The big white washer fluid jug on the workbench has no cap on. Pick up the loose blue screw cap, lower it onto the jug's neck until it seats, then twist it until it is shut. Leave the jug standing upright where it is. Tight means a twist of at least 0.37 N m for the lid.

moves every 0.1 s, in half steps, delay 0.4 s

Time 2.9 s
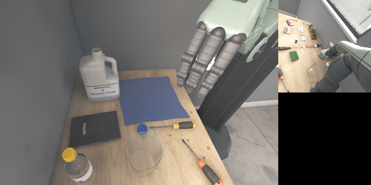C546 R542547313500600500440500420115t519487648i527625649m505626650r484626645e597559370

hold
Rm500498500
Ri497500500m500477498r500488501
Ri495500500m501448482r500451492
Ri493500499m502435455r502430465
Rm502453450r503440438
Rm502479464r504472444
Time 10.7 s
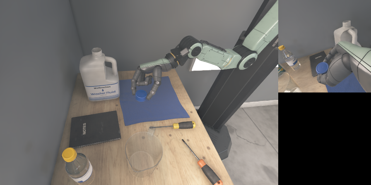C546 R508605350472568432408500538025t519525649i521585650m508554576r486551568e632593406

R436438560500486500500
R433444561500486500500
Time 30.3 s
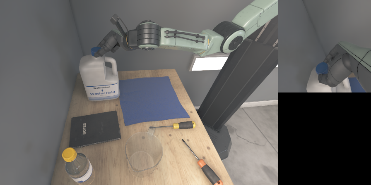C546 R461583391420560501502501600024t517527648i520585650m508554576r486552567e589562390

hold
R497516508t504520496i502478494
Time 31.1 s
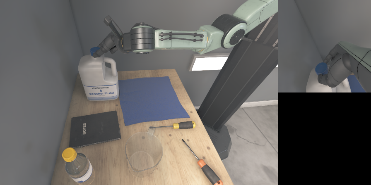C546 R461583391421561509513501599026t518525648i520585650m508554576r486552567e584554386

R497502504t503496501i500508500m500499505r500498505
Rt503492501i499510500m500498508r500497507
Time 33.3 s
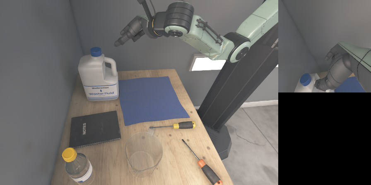C546 R486568392422562511515500599051t519508649i520604650m508552589r487549579e600571388

hold
hold
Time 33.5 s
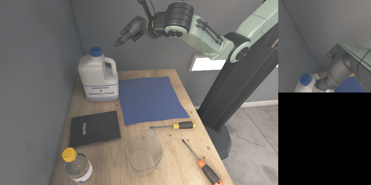C546 R486568392422562511515500599051t519508649i520604650m508552589r487549579e600571388

R500500500
hold
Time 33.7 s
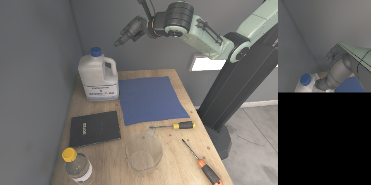C546 R486568392422562511515500599051t519508649i520604650m508552589r487549579e600571388

hold
hold
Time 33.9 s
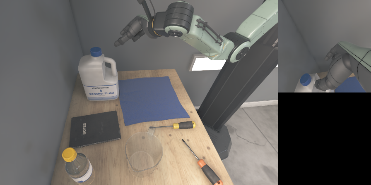C546 R486568392422562511515500599051t519508649i520604650m508552589r487549579e600571388

done
